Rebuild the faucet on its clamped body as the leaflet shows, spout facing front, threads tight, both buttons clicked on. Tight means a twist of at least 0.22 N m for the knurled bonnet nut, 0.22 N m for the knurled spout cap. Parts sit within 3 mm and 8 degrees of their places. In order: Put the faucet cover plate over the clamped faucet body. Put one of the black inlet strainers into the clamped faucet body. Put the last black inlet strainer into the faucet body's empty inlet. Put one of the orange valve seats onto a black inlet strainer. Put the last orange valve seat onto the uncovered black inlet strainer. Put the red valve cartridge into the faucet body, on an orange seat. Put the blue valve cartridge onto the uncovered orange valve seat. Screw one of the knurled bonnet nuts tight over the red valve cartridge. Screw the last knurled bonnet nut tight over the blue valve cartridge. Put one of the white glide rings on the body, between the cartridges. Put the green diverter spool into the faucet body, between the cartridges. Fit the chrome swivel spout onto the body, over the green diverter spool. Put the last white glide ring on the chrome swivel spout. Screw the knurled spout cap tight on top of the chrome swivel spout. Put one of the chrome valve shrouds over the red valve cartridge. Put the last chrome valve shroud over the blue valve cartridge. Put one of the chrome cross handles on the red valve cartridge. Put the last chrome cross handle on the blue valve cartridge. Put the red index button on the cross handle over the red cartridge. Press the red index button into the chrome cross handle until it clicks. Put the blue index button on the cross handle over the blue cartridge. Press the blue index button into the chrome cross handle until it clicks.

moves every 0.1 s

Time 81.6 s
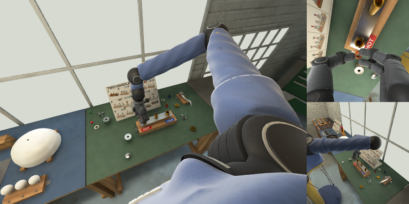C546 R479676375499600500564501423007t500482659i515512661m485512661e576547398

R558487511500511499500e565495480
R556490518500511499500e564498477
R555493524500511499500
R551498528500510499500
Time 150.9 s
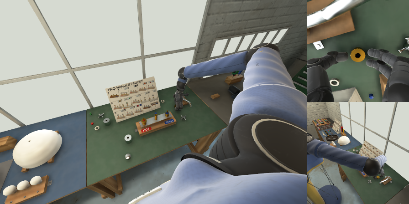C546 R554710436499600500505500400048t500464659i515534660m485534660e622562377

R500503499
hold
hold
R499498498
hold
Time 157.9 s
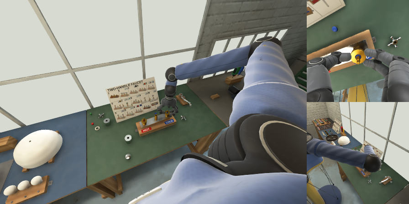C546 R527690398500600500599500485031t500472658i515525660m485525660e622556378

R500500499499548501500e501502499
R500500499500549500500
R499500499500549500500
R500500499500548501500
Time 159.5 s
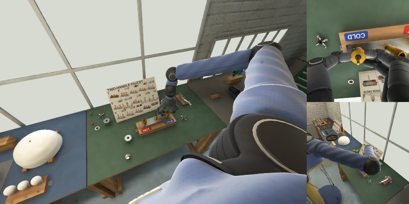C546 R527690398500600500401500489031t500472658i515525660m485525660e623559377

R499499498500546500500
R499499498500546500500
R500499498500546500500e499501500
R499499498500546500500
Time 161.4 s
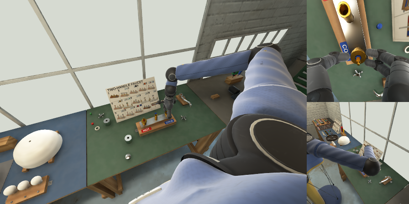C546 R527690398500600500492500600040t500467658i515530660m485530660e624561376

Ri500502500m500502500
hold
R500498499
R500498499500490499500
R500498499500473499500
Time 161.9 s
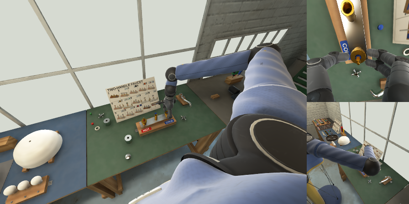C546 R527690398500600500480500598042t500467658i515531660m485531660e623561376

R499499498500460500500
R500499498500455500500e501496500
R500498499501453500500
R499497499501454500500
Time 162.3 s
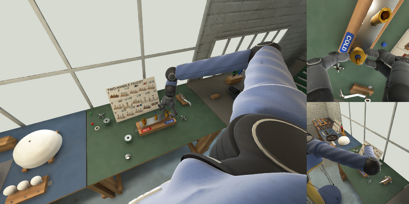C546 R527689398500600500423500563042t500467658i515531660m485531660e623560377

R500499498500454500500
R500499499500453500500e500497500
R500499499500453500500
R499498499501454500500
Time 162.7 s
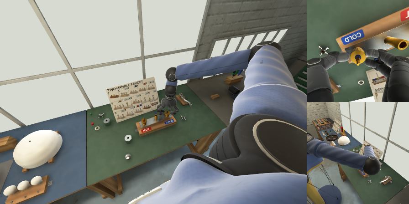C546 R527690398500600500400500498042t500467658i515531660m485531660e623559377

R499498498501454500500
R499498498500454500500e499496501
R500498499500454499500
R500498499501454499500
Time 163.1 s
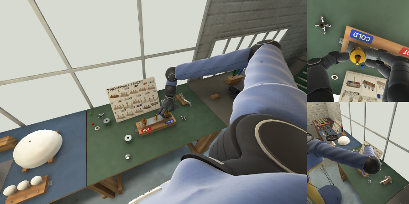C546 R527690398500600500425500433042t500467658i515531660m485531660e623558377

R500499498501453500500
R499499498500453500500
R500498499500454500500e498496501
R500498499500454500500
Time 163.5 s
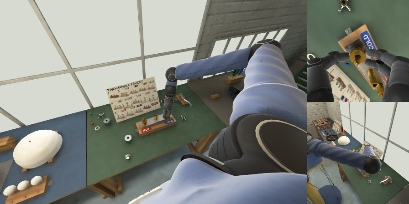C546 R527690398500600500487500401042t500467658i515531660m485531660e622558377

R499498498501454500500
R500499497501453500500
R500499498500454500500e500499500
R500499499500454500500
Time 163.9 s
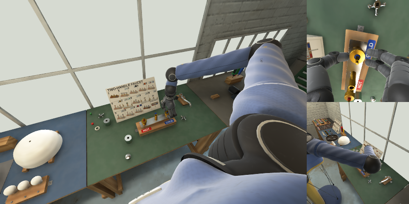C546 R527690398500600499555500416042t500467658i515531660m485531660e622557377

R500498499501454500500
R500498499501454500500e500497500
R500498499500453500500
R499498499500453500500
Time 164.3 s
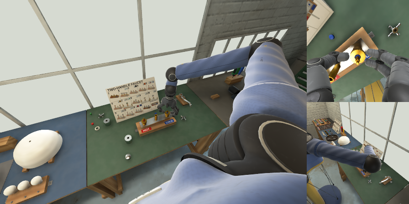C546 R527690398500600499596500473042t500467658i515531660m485531660e622556378

R500499498501454500500e499498500
R500499499501455500500
R499498499500455500500
R500498498500466500500
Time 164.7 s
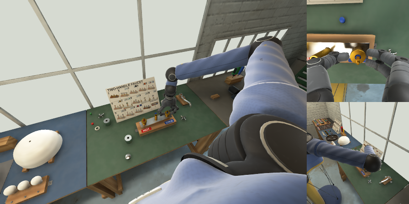C546 R527690398500600499592500539042t500467658i515531660m485531660e622555378

R500498499501484500500
hold
hold
Rt500506500i500496500m500496500
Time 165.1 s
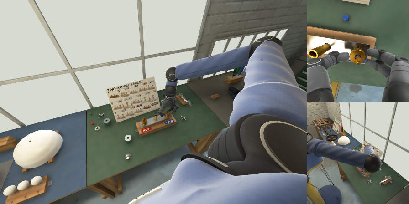C546 R527690398500600500589500546042t500467658i515531660m485531660e622555378

Rt500507500i500495500m500495500
Ri500495500m500495500
Rt500499500i500495500m500495500
Ri500495500m500495500
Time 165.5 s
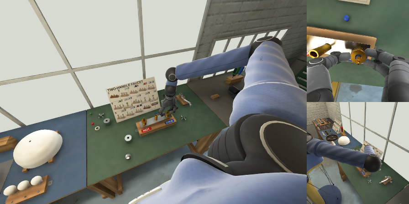C546 R527690398500600500589500546034t500469659i515526660m485526660e622555378

Rt500501498i500499499m500499499
Rt500506497i500498498m500498498
Rt500510496i500495497m500496497
R499499498500503500500m500495498
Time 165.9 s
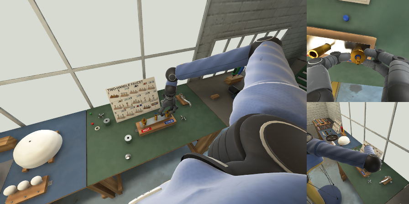C546 R527690398500600500589500545032t500471658i515525660m485525659e622555378

R500498498500517500500t500510497i500493498m500493498e500499501
R500498498499533500500
R500499498499542500500
R500499498500546500500i500492497
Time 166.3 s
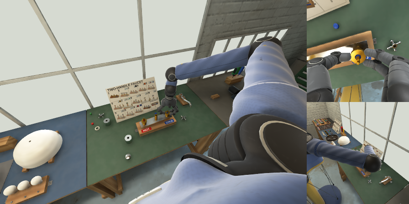C546 R527690398500600499600500496031t500471658i515525660m485525660e622555378

R500499498500547500500e503502499
R500499498500546500500
R500499498500546500500
R500499497500547501500e504503497
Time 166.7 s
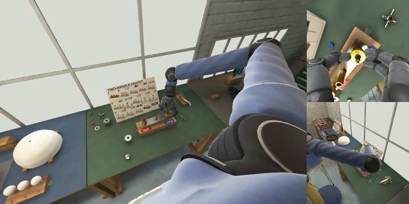C546 R527690398500600499573499431031t500471658i515525660m485525660e622556378

R500499497500547501500
R500499497500546500500
R500499497500546500500
R499499497500547500500e502502499
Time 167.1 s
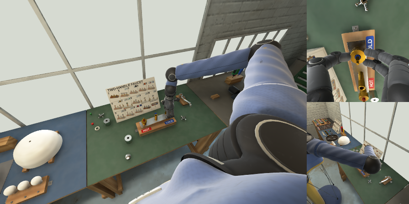C546 R527690398500600500511500401031t500471658i515525660m485524660e623558377

R499499497500547500500
R499499497500547500500
R499499497500546500500e502502499
R499499497500546500500
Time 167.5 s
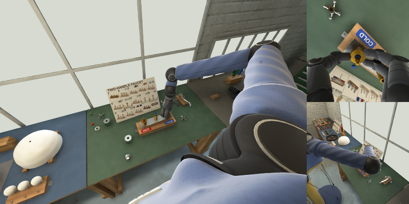C546 R527690398500600500443500418031t500471658i515524660m485524660e623559377

R499499498500547500500
R499499498500547500500e502502499
R499498498500546500500
R499498498500547500500
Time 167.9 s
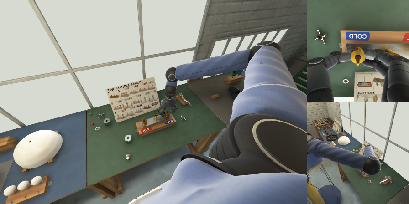C546 R527690398500600500403500475031t500471658i515525660m485524660e623560377

R499499498500547500500e500501500
R499499498500546500500
R499498498500546500500
R499499498500547500500
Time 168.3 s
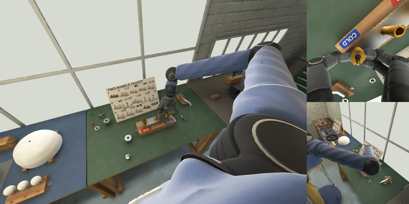C546 R527690398500600500410500544031t500471658i515525660m485525660e623560377

R499499499500547500500e500501500
R499498499500547500500
R499499499500547500500
R499499499500545500500
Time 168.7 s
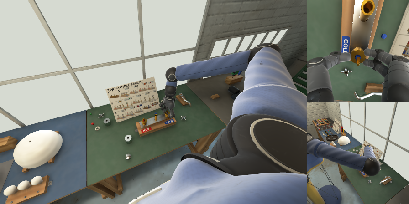C546 R527690398500600500462500592031t500471658i515525660m485525660e624561377

R499499499500541500500
R499498499500528500500e500500500
R499498499500512500500
hold
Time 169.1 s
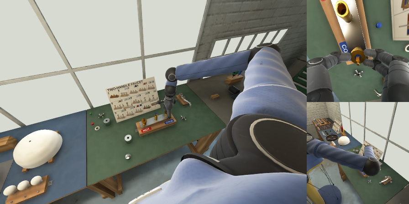C546 R527690398500600500495500600031t500471658i515525660m485525660e623561377

hold
Rt500506498i500495498m500495498
Rt500501500i500499500m500499500
Rt500499500i500501500m500501500
Rt500498500i500503500m500503500
Rt500497500i500504500m500504500
R500499499t500496500i500506500m500506500
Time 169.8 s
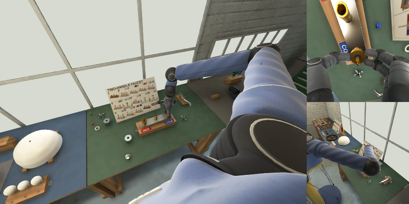C546 R527690398500600500494500600038t500467659i515528660m485528660e623561377

hold
Rt500499500
R500498498500495500500t500501500
R499498498500479500500
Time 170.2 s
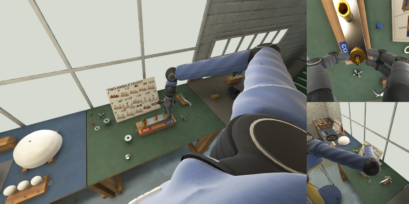C546 R527690398500600500487500599043t500466659i515532660m485532660e624561376

R499499498500465500500
R499499498500457500500e498498501
R499498498500454500500
R500498498501454500500
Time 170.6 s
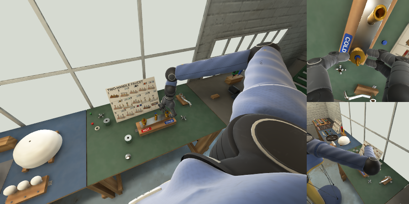C546 R527690398500600500429500571043t500467659i515532660m485532660e623560377

R500498498501454500500
R500498498500453500500e498496501
R499498498500453499500
R499499499501454500500
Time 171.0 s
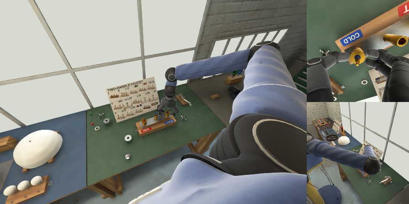C546 R526690398500600500400500507043t500467659i515532660m485532660e623559377

R500499498501454500500
R500498498500454500500e500498500
R500498498500453500500
R499498499501453500500
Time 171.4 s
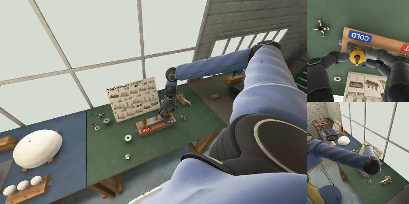C546 R527690397500600500420500440043t500467659i515532660m485532660e623559377

R500499498501454500500e499498500
R500499498500453499500
R500498499500453499500
R500498498500454500500
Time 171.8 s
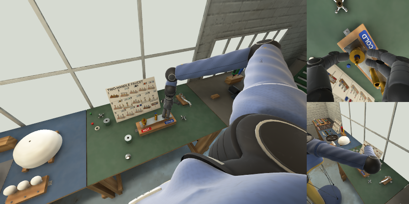C546 R527690397500600500479500402043t500466659i515532660m485532660e622558377

R500498498501454500500e502497499
R500498498501454500500
R500498499500453500500
R500499499500453500500e500499500
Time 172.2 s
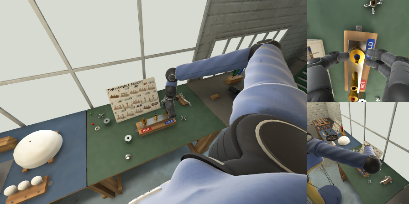C546 R527691397500600500548500412043t500466659i515532660m485532660e622558377

R500499499501454500500
R500499498501454500500
R500498498500454500500e500498500
R500498499500453500500
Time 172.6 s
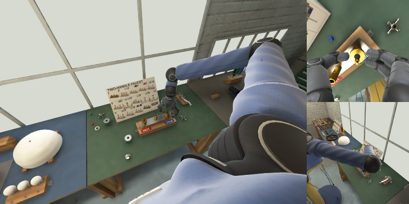C546 R527690397500600500594500465043t500466659i515532660m485532660e622556378

R499498499500453500500
R499499499501454500500e498497501
R500499499501457500500
R500498499500460500500
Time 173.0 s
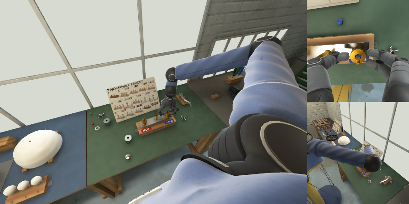C546 R527690398500600500595500532043t500466659i515532660m485532660e622555378

R500498498500475500500
R499498499500491500500
hold
hold
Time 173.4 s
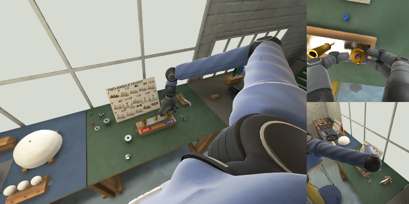C546 R527690398500600499589500546043t500466659i515532660m485532660e621555378

R500499498t500504500i500496500m500496500
Rt500506500i500495500m500495500
Ri500495500m500495500
Rt500499500i500495500m500495500
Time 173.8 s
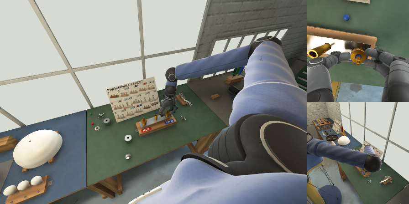C546 R527690398500600499589500546035t500470659i515527661m485527660e621555378

Ri500499500m500495500
Rt500499499i500499499m500499499
Rt500504498i500497498m500498498
Rt500507497i500495498m500497498
R499498498501502500500
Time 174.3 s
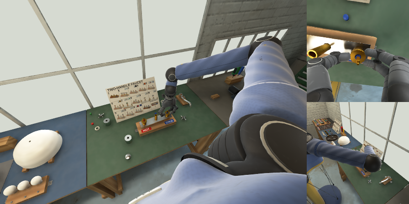C546 R527690398500600499589500546033t500470658i515526660m485525660e621555378

R500498498501516500500t500506498i500495498m500496499
R500498499500531500500e501500500
R500498499499541500500t500507498i500493498m500495499
R500498498500545500500t500508497m500494498
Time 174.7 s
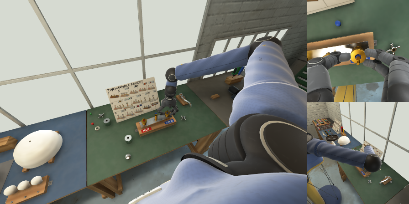C546 R527691398500600499600500506032t500470658i515526660m485525660e621555378

R500498498500546500500t500509496i500492497m500493497
R500498498500547500500e502502499
R500498498500547500500
R500498498500547500500
